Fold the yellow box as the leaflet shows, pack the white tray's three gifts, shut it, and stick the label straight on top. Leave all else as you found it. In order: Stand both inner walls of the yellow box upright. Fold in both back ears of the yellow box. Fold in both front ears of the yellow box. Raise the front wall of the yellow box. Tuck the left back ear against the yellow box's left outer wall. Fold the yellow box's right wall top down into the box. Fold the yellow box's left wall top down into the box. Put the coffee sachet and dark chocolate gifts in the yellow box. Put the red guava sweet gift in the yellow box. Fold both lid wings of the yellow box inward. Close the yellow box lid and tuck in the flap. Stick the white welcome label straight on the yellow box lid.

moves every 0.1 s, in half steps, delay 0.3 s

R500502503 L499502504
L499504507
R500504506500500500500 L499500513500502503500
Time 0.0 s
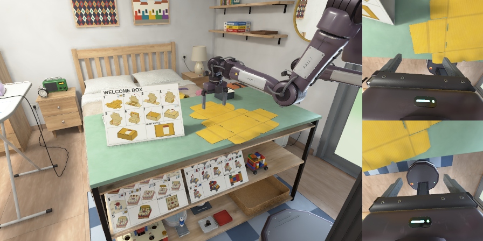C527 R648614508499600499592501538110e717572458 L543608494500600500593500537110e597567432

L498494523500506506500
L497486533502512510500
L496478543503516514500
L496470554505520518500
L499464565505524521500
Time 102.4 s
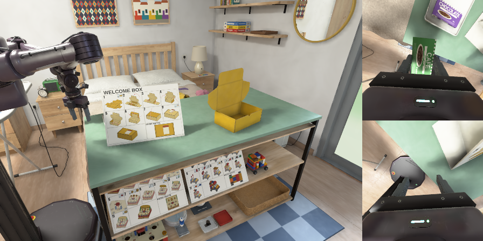C527 R370621487502600507597500477073e423528434 L336620549524597503566486426055e258537575

B499499515
B497498532
B496497547
B496496558
B495495565
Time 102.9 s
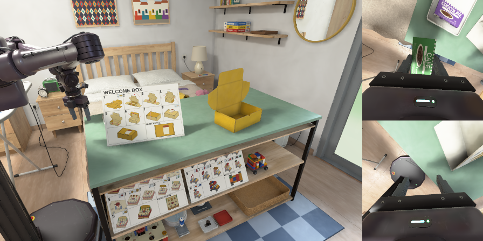C527 R369621489502600507598500480073e423528436 L333620550524597504568486428055e256537574

B495495567
B495496565
B496496558
B496497548
B497498534
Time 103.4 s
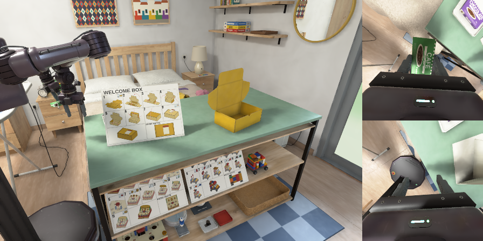C527 R357620500500600507600500503073e423528460 L308620551523597510583486446055e229537558

B499499517
hold
hold
hold
hold
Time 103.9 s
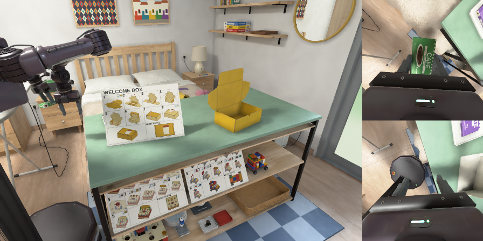C527 R350620505499600507599500516073e419528477 L294620549521597513589486457055e212537543

hold
hold
hold
hold
R512504534500496500500 L506502500
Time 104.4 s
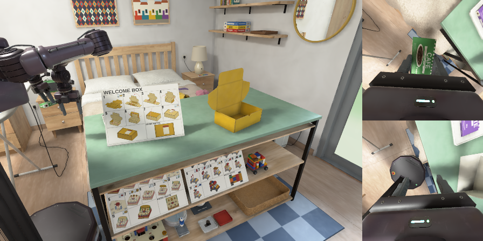C527 R350621505499600507599500516073e419528477 L294620549521597513589486457055e213537543

R521506569497490500500
R527508594496486499500
R532510607496486499497e458490548
R544514608497486500500e460490542
R560516600497484500500
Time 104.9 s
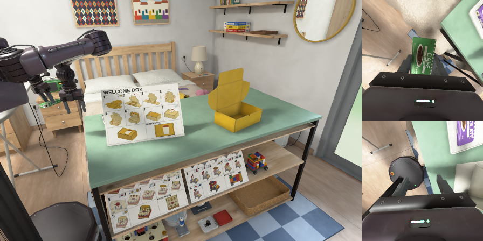C527 R353621515499600506598500521073e418528478 L295620549521597513589486457055e213537543

R573522585497484500500
R583528575499486499500
R586530567499488499500
R580528558499490499500e474502525
R565522545499492499500
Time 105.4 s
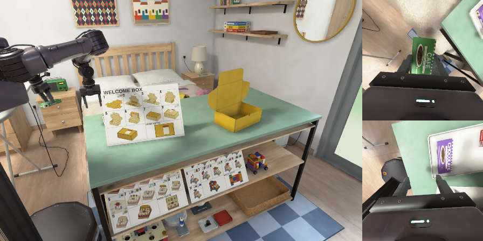C527 R368625541499600502594500535070e413528485 L295620549521597513589486457055e213537543

R548516534499494499500
R527510518500496500500
R510506507
hold
hold
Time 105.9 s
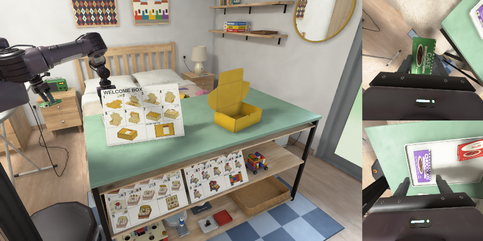C527 R385630554500600500590500543070e408531490 L295620549521597513589486457055e213537543

hold
hold
R504504501
R506504500
hold
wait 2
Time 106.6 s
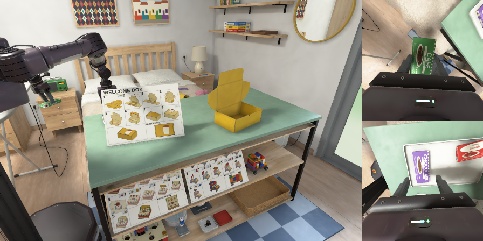C527 R385630554500600500590500543070e408531490 L295620549521597513589486457055e213537543

R500524503500502500500
R499548501
R499564501
R500568503
R500560503
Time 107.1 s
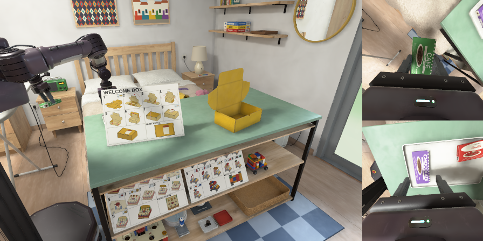C527 R385634554500600500591500542070e408532490 L295620549521597513589486457055e213537543

R501550501
R501538501e483508512
R501530501500502500500
R503520500
R503514503500500500475
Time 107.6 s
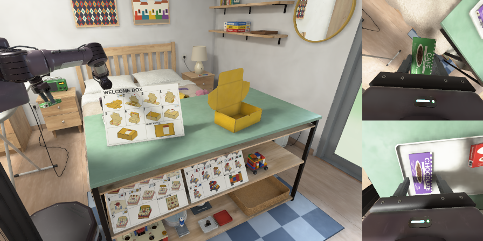C527 R385649554500600500591500542070e406542492 L295620549521597513589486457055e213537543

R503508503
hold
hold
hold
hold
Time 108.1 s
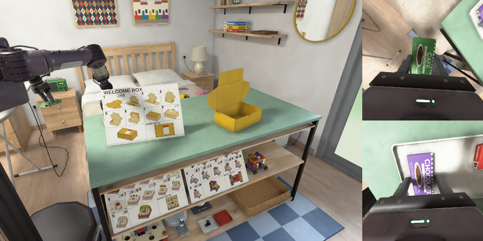C527 R385652554500600500591500542070e404544493 L295620549521597513589486457055e213537543

R503498503
R503470503
R500436500
R488412492500502500500
R471408481499506501500
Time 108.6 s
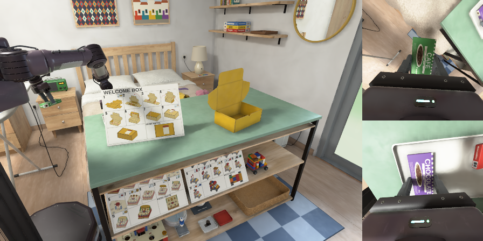C527 R385651554500600500591500542055e404544493 L295620549521597513589486457055e213537543

R448428465500516500500e509454487
R425452451501524501500e500464494
R415468442501526501500
R419474435501526501500
R434480419501532501500
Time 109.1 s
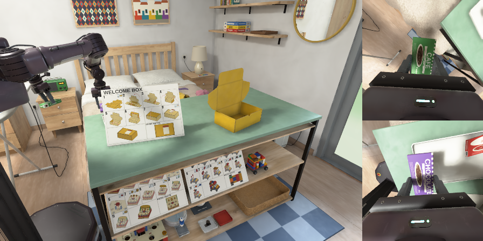C527 R375629548500600501594499534055e410532488 L295620549521597513589486457055e213537543

R455486405501540501500e507478490
R474494402503542503500e508472486
R487498408503538503500e511488486
R495500427501532501500e505500494
R498502449499522501500e495498506
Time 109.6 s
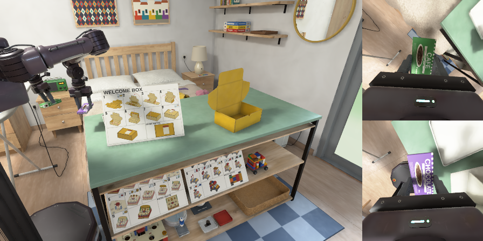C527 R356622526501600504600499503055e414528483 L295620549521597513589486457055e213537543

R501502476499512501500
R503502494
hold
hold
hold
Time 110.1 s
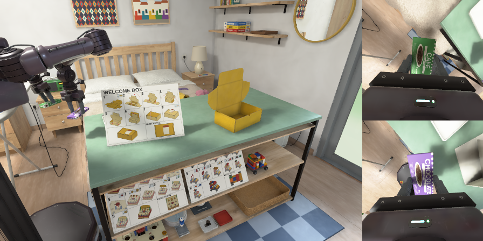C527 R354621511501600505598500481055e419527477 L295620549521597513589486457055e213537543

hold
hold
R504502501
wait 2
B499499500
B495495501
B490488503
B485482504
B480476506
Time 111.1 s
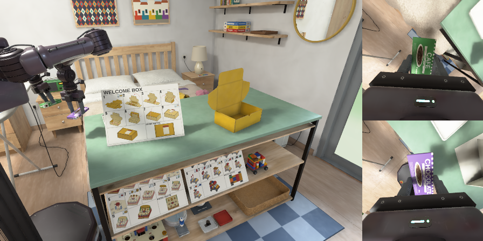C527 R354621510501600505598500481055e419527477 L295620549521597512589486457055e213537543

R508502494 B475471506
B470466507
B466461508
B463458509
B461454510
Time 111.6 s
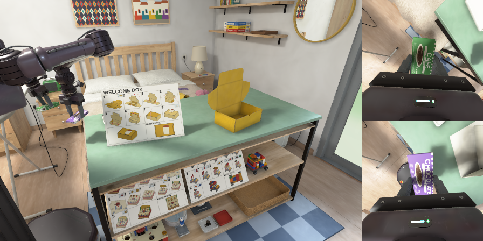C527 R360621496500600505599500483055e425527465 L299620533521597513590486458055e217537529

B458452511
B456450511
B455448511
B455447511
B455447511
